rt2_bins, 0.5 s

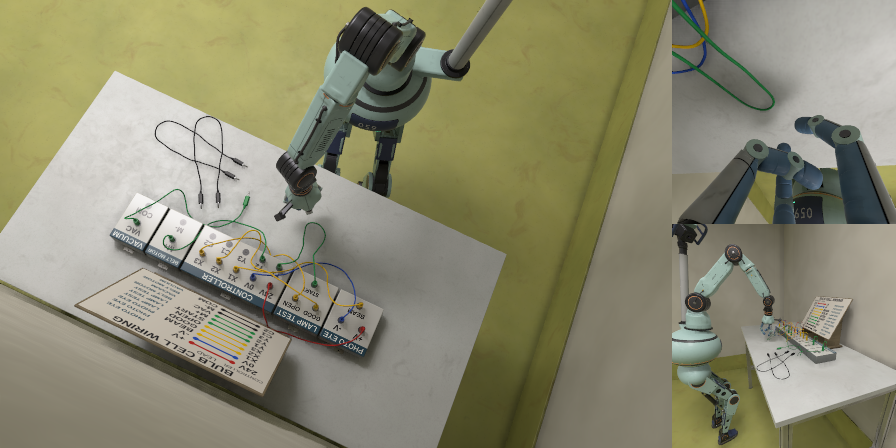R 376 -174 72, 2 17 -99, -90 -42 -9, 33, tips 0 28 102, 20 11 146, -20 11 146. Base. Camera 889 -210 1531, -31 8 -95, -9 99 11

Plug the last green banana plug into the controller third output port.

0 127 66 129 119 181 80 195 128 128 128 128 128 128 128 128 128 128 128 128
